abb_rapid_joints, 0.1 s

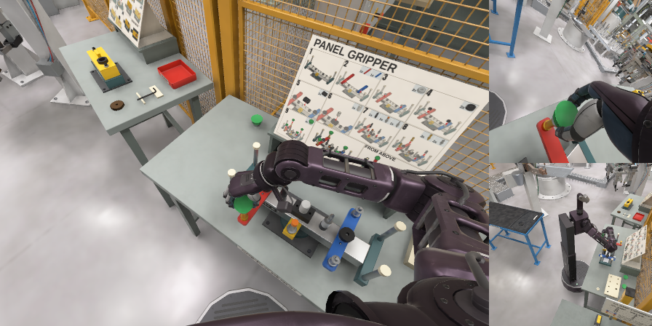R joints 43 47 -66 122 65 -59 -9, 365 -42 161, -3 0 -100, 25 97 -1, 37, tips 13 11 105, 20 61 105, 6 61 105, -8 36 47, -18 36 42. Torso joints 808. Base. Head -8 55. Camera 122 -13 691, 57 -8 -82, -14 -99 0
MoveAbsJ [43.4,46.7,-66.5,122.4,64.8,-59.4,-9.0], vmax, fine, tool0;
g_MoveTo 37.0;
Set_thumb [12.8,11.4,104.6];
Set_index [19.8,61.4,105.3];
Set_middle [5.5,60.5,105.0];
Set_ring [-8.1,36.0,47.2];
Set_little [-18.4,35.5,42.4];
Set_torso [808.3];
Set_base [0.0,0.0,0.0];
Set_head [-8.1,55.0];

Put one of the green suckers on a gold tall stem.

g_MoveTo 22.1;
Set_thumb [12.6,22.8,103.0];
Set_index [18.9,54.5,104.2];
Set_middle [5.4,56.0,103.3];
Set_ring [-8.2,36.2,47.2];
Set_little [-18.2,35.6,42.3];
Set_base [0.0,0.1,0.0];
Set_head [-8.0,54.9];
